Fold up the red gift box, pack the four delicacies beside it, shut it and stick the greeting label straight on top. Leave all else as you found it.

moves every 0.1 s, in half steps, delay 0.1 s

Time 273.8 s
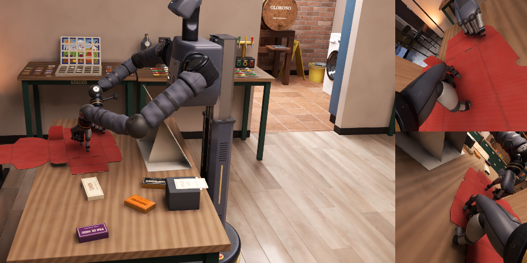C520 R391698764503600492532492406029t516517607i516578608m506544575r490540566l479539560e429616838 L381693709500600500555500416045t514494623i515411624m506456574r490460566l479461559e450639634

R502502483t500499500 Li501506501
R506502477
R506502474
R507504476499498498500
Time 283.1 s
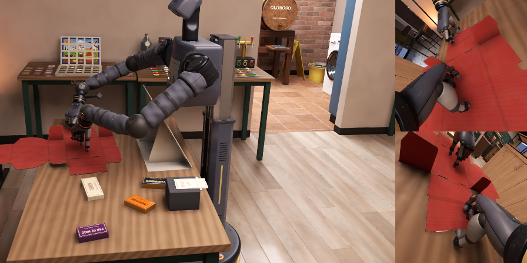C520 R357697772499600493484493402033t513513608i516578608m506544575r490540566l479539560e422619832 L381693710499600500555500416046t511495623i515413624m506456574r490460566l479461559e450640634

R502464483496500500500t505505497 L504530495
R505460479491500500500t505506497 Lt500499501i500494501
R507458471490500499500 Li500493501
R504466473493500499500t505505497
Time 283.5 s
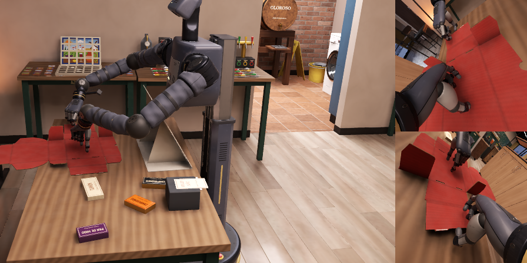C520 R357689770498599489484489402030t514515607i516578608m506544575r490540566l479539560e423616834 L381693709499600500555500416047t511497623i515414624m506456574r490460566l479461559e450640634

R493482495498496501500e496486502 Lt501497501i501492500
R484504520504494503500 Li501491499
R482528535507494505500t501500499 Lt501498500i501492499
R488548532506494506500t498497501
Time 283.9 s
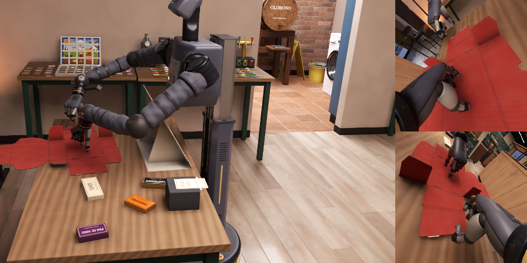C520 R356686771497599490488489401025t519520605i516578608m506544575r490540566l479539560e423615834 L381693709500600499555500416049t511496624i516408624m506456574r490460566l479461559e450639635

R493552520503492505500t497496502 Li500497500
R497544506500492504500 L503530494t501497500i500498500
R502528495498492505500 Li500499500
R506512481497492506500
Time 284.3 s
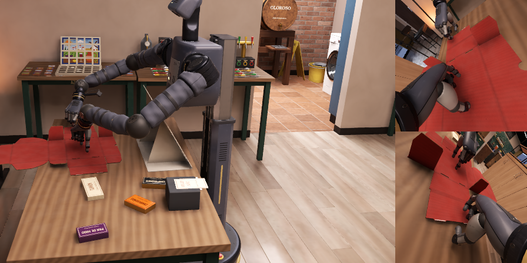C520 R355696775493599491494490401029t516517607i516578608m506544575r490540566l479539560e422619832 L381693709500600499555500416049t511496623i516407624m506456574r490460566l479461559e450639635

R508502468497490506500 Li499500500
R511498462495488507500 Lt501497501i499501501
R512490468491484509500t499500500 Lt501496501i499502501
R516482462485480510500
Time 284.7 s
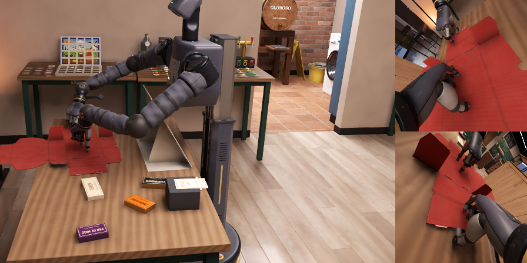C520 R357696770487598487503487401033t515513609i516578608m506544575r490540566l479539560e424620832 L381693710499600500554500416050t510497623i515409624m506456574r490460566l479461559e450640634

R521480450486478512500t501504498 Lt502493500i500501500
R523482442488478511500t502506497 L506530494i501498500
R524484439487476509500t502507496 Lt503490501i502495500
R522488445487478509500t502508496 L503530501t503490500
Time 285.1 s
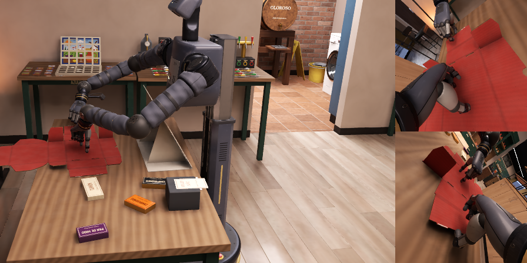C520 R361690763481595476520480404034t515511609i516578608m506544575r490540566l479539560e424621833 L381693708499600500555501416047t510498623i514416624m506456574r490460566l479461559e451640634

R519492451t502508496 Li502492500
R516492457t502507497e495496498 L504530503t503490500i502490500
R511486462499498498500t501506497 Lt503490500i502489500
R510484463501500497500 Li502488500
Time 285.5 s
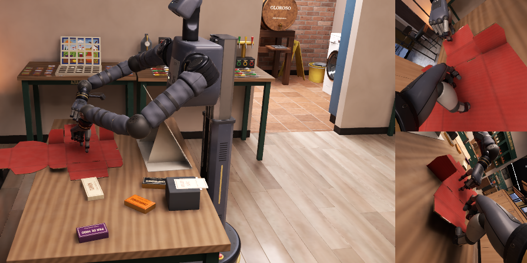C520 R363686757478593472527478406029t516517607i516578608m506544575r490540566l479539560e424619833 L381693708499600500555500416045t510497623i515416624m506456574r490460566l479461559e450640634

R510484463505502497500 Li502487500
R509484466512502496500t502501499 Lt503491501i501488500
R508478464518502495500t502498500 Lt503491501i501488500
R509474461523502492500t501497501
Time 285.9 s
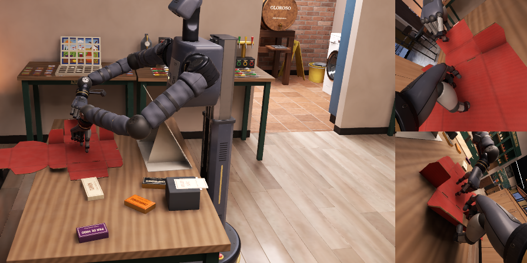C520 R366680749479596479526485405025t517521605i516578608m506544575r490540566l479539560e421616832 L381693708499600500555501416048t510495623i516410624m506456574r490460566l479461559e450640634

R511476453527500492500t500497501 Lt503490500i500494499
R513480448532500492500t500497501 Lt504489500i500495499
R514490445536500492500t499497500 Li499500500
R511498453533500494500 Li499502500
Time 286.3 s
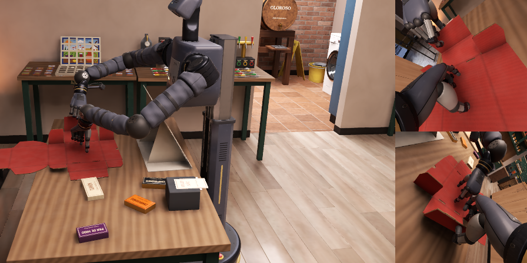C520 R369675740484599501526505403029t517517606i516578608m506544575r490540566l479539560e412615823 L381693708500600499554499416052t509496623i516403623m506456574r490460566l479461559e450639634

R504502473 Lt504489500i499504500
R498502492505500497500 Li499505500
Lt504488500i499507501
Li499508501
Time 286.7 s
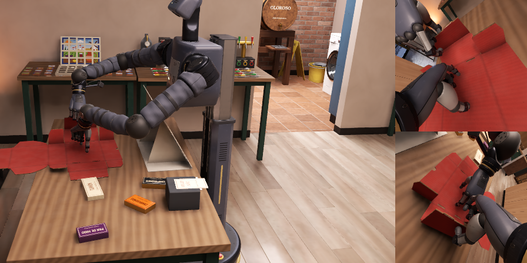C520 R371675736487598512526515405030t516516607i516578608m506544575r490540566l479539560e408616819 L381693709500600498554499416051t509496623i515404623m506456574r490460566l479461559e450639635

Li500508501
Li500508501
Rt499499500 Li500509501
Li501510501
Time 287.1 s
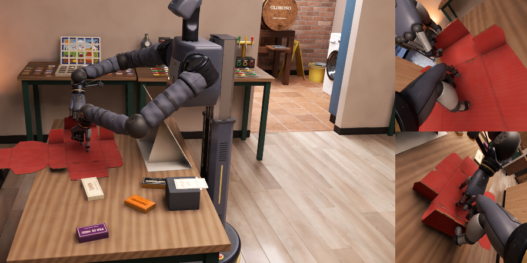C520 R371675736487598512526515405030t516516607i516578608m506544575r490540566l479539560e408616819 L381693709500600499554499416047t511494623i514407624m506456574r490460566l479461559e450639635

hold
Li501510501
R496504500500500500500 Li501511501
Rt500501499
R494506506493502504500 Li501511501
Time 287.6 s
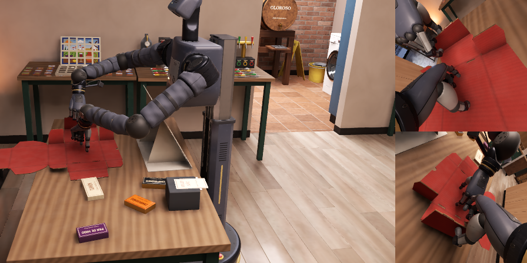C520 R371675736487598512526515405031t516515607i516578608m506544575r490540566l479539560e408616819 L381693709499600499554500416047t511494623i515409624m506456574r490460566l479461559e450640635

R486510528473504517500
R480516552459504525500e568490579 Li501511500
R479524566462500514500e558490562
R479528562470496500500 L504526495
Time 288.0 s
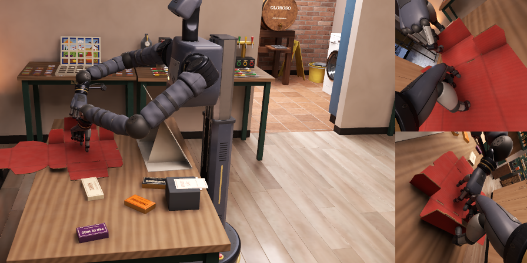C520 R368677743475596492523498403030t516516607i516578608m506544575r490540566l479539560e419614831 L381693709499600500554500416046t511494623i515411624m506456574r490460566l479461559e450640635

R481524544480496497500 L503512494
R485520531489498497500 L503496494
R489518526495498498500 L503480496
R494514522496498500500 L502472492t502503500i500500501
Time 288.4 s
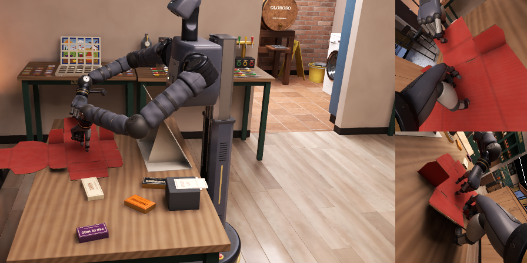C520 R364682752477595479525485404029t516516607i516578608m506544575r490540566l479539560e423616834 L381692709500600500554499416033t513485623i516419624m506456574r490460566l479461559e450639633

R498508513 L507482471t502509500i500493500
L512498450t501510500i499492500
L512506441t499507500e522494456
L511506449i500497500
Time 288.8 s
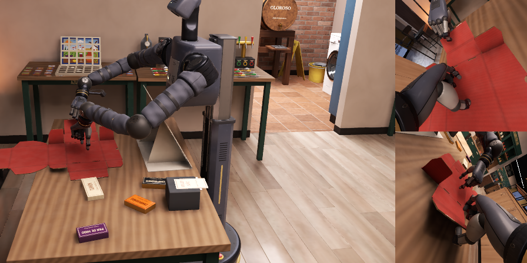C520 R363683754477595477526483405029t516516607i516578608m506544575r490540566l479539560e424617834 L383689701500600500555500416044t515493623i515413624m506456574r490460566l479461559e454638626

L505502472
R501500502 Lt500501500
Lt501501500
hold
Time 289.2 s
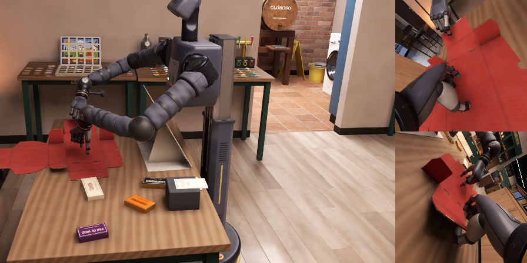C520 R364683754477595477526483405029t516516607i516578608m506544575r490540566l479539560e424617834 L384690696500600500554500416047t514495623i515411624m506456574r490460566l479461559e455637623

Lt501500500
Lt501500500
R503500501
R503500501499500498500
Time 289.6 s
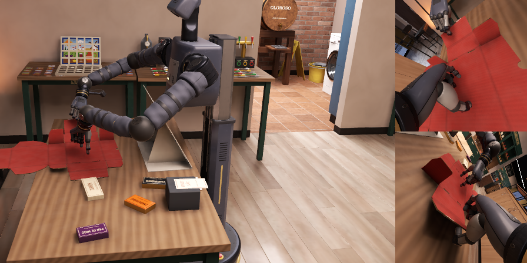C520 R364683754477595477526483405029t516516607i516578608m506544575r490540566l479539560e424617834 L384690696500600500554500416047t515496623i515411624m506456574r490460566l479461559e455637623

hold
hold
R502508499 L502516499
R502516499 L502530499
